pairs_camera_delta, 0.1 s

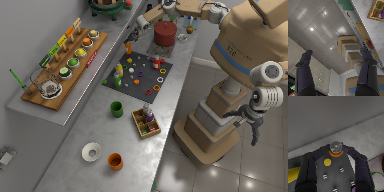R -128 -434 1613, -44 5 90, 72 -58 39, 24, tips 0 -20 145, 0 20 146. L 387 135 836, 1 56 83, -57 -68 47, 126, tips 0 75 146, 0 -74 147. Base. Camera 1260, -1 -56 -83

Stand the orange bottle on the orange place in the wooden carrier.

R: position x=+5 y=+29 z=-29 rotation rx=-0.1 ry=-1.6 rz=-2.5 grip=-15 thumb thumb_x=+0 thumb_y=+23 thumb_z=-11 index index_x=+0 index_y=-34 index_z=-17 | L: position x=+0 y=+1 z=+0 rotation rx=+0.0 ry=+0.0 rz=+0.0 | base forward=+0 left=+0 turn_left=+0.0
